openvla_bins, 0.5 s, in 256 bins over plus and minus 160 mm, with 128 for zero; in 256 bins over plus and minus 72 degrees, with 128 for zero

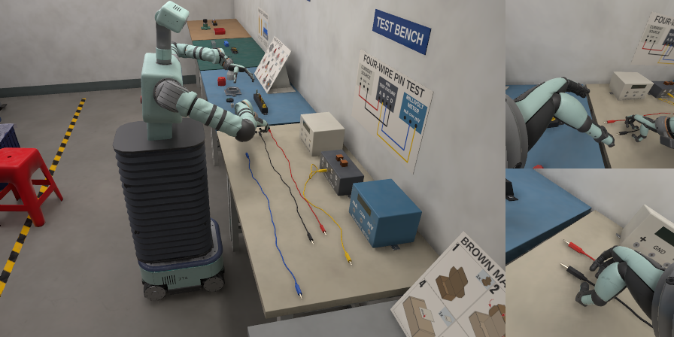R 37 -179 1957, -8 66 75, 98 -8 17, 16, tips 14 20 91, 14 59 92, 5 36 62. L -46 -459 2004, 27 91 -31, -94 18 -28, 81, tips 13 10 103, 18 -89 104, 3 -90 105. Base. Camera 1709, -1 -85 -52

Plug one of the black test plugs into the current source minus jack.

130 129 135 128 128 128 28 129 132 128 129 124 128 128 128 128 128 128 128 128 128 128 255 128 128 128 128 128 128 128 128 128 128 128 128
